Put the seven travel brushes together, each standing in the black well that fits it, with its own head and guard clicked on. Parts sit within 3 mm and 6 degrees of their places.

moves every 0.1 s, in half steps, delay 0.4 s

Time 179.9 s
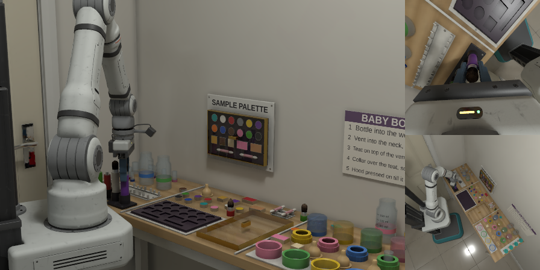C512 R436632704499600499493499400035e427498650

hold
R500484500
R505466498
R525458491
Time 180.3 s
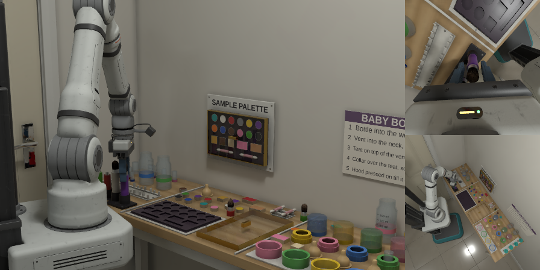C512 R436631704500600499493499400039e427498650

R551464484500502500494
R584480474
R610496468500500500500
R623512461
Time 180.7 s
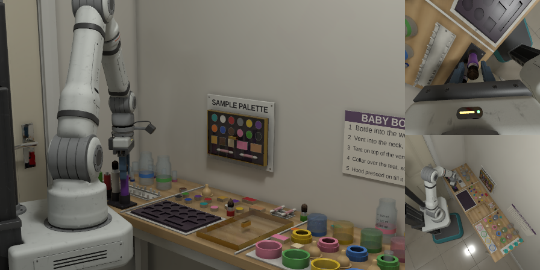C512 R437628704500600499493499400039e427497647

R627522461
R627526461
R627528461
R627528461
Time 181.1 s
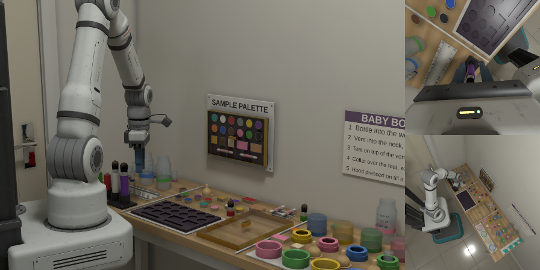C512 R455624699499600500493500400033e435495641

R627530461
R625528460
R620528462
R606524466
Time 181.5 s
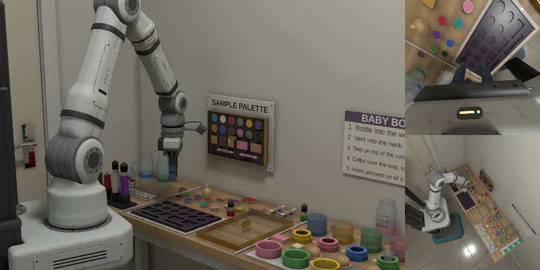C512 R481629691499600500492500400033e448499643

R589520473
R564514482
R540510489
R519504494
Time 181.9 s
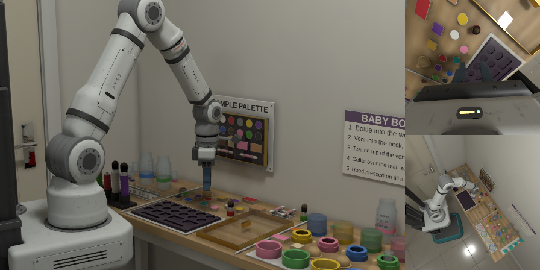C512 R503634684499600500492500400033e460504643

hold
hold
hold
hold
